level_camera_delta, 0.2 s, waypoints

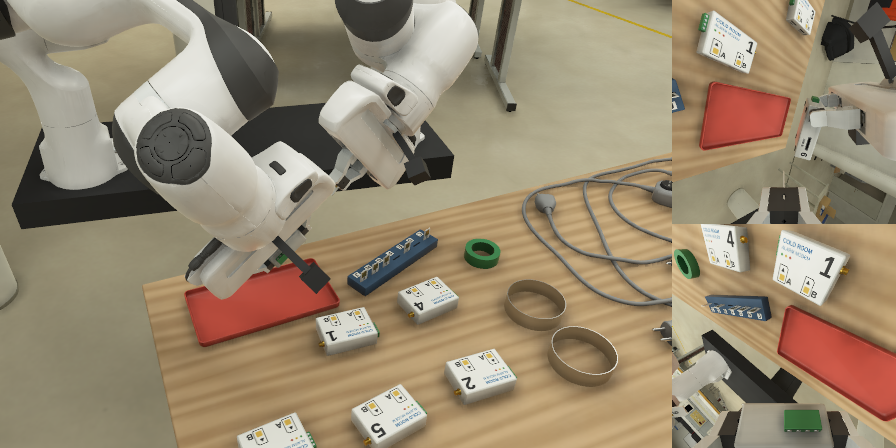R -63 462 582, 27 81 53, -69 54 -48, 55. L 13 419 680, -60 65 -47, -46 -76 -46, 0. Camera 610, 1 59 81, 100 -1 0

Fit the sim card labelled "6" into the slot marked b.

R500500500500500500490 L455510475476514499500
